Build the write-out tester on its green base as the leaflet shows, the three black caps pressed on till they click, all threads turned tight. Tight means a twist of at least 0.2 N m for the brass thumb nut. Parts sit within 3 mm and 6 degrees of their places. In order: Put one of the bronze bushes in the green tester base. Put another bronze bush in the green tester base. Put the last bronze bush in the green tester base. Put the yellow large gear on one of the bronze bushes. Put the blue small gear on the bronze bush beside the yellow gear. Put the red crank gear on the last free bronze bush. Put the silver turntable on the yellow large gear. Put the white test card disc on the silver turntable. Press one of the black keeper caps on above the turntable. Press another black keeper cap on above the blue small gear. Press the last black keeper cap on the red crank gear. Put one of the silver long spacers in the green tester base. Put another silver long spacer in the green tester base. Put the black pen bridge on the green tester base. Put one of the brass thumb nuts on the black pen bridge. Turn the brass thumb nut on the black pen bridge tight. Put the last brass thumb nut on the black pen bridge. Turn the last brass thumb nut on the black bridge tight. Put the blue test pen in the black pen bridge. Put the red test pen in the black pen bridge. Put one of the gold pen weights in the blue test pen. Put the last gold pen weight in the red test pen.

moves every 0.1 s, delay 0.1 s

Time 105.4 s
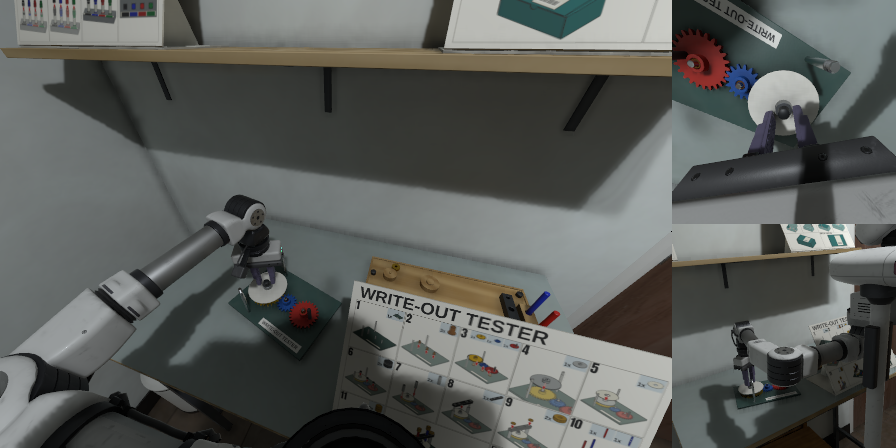C538 R455626351501600501401501488026e417573268

R531484506500489500503
R543490510500482500500
R548495511500478500500
R549498510500477500500
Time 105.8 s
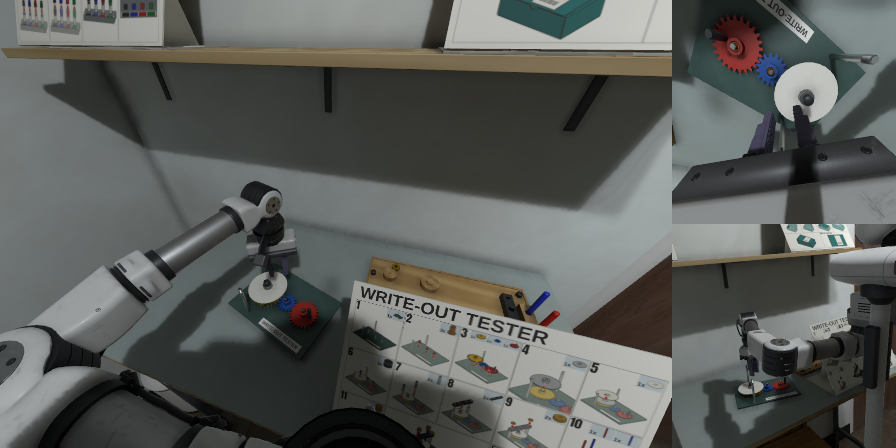C538 R469620354501600501405501469029e420568279

R549499510500478500500
R549500510500478499500
R548500511500478499500
R548500511500479500500
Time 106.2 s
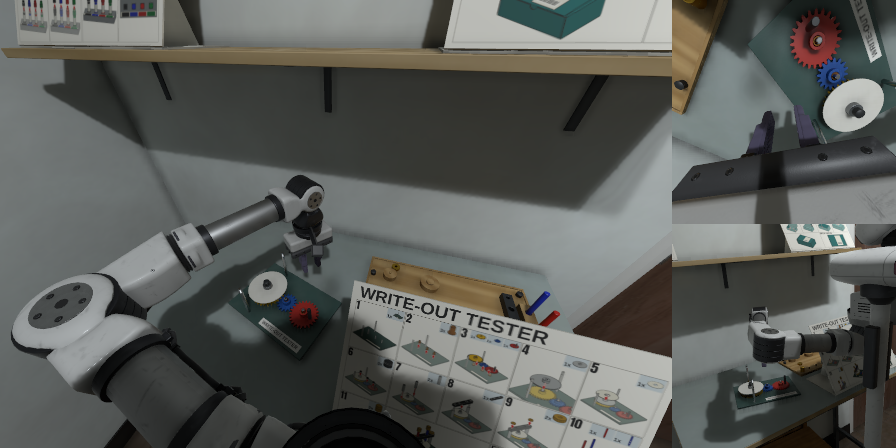C538 R490620358501600500421501439029e428565294

R549500510500479500500
R549501510500479499500
R548501510501478499500
R546504510501477500500
